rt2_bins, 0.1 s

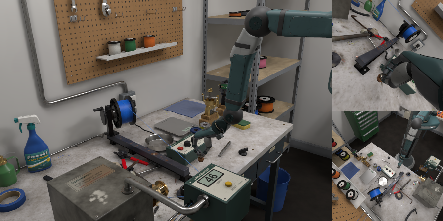R 521 -281 900, 7 -1 -100, 81 -58 6, 7, tips 16 37 123, 21 58 124, 4 59 124. Base. Camera 649 827 1546, 1 -93 -37, -100 0 -3

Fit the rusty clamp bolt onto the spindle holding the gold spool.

0 133 123 142 134 118 114 255 128 128 128 128 128 128 128 128 128 128 128 128
